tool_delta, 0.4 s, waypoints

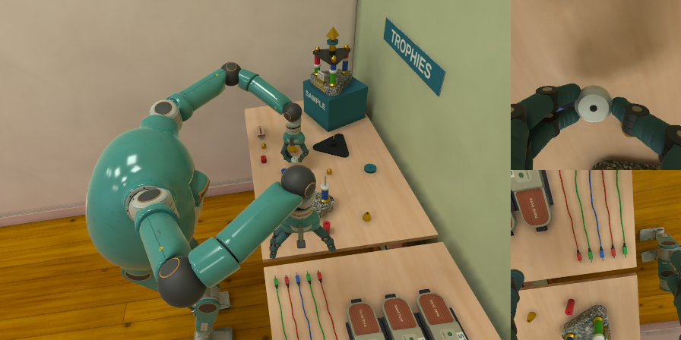R 31 748 529, 0 100 1, -100 0 1, 126, tips 0 -75 146, 12 74 147, -12 74 147. L 57 986 1157, 0 100 0, 95 0 -32, 25, tips 0 21 145, 12 -21 147, -12 -22 146. Base. Camera 1056, -8 66 74, 99 11 0

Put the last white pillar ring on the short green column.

R500500500 L397518396500500500486t500488496i500510497m500510497 B500500500
